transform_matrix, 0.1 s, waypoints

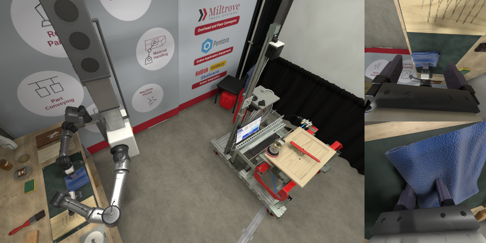R 465 45 20, -5 25 -97, -19 95 25, 46. L 420 326 189, 0 -34 -94, 100 0 0, 94. Base. Camera -93 970 1428, -28 -59 -76, -91 41 1
right matrix: -0.981 -0.189 -0.048 0.465 -0.195 0.949 0.247 0.045 -0.001 0.252 -0.968 0.020; gripper: 0.046
left matrix: 0.003 1.000 0.000 0.420 0.939 -0.003 -0.345 0.326 -0.345 0.001 -0.939 0.189; gripper: 0.094
base: 0.000 0.000 0.000

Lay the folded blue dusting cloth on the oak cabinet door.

right matrix: -0.981 -0.182 -0.069 0.463 -0.195 0.920 0.339 0.053 0.001 0.346 -0.938 0.020; gripper: 0.032
left matrix: 0.003 1.000 0.000 0.420 0.939 -0.003 -0.344 0.326 -0.344 0.001 -0.939 0.189
